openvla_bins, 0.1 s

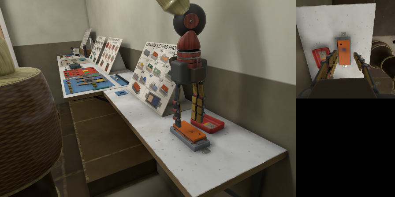R 123 60 579, 6 93 36, -90 21 -39, 59. Base. Camera 1112, -6 -93 -36

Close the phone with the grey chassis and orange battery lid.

125 119 121 128 128 128 155 128 128 128
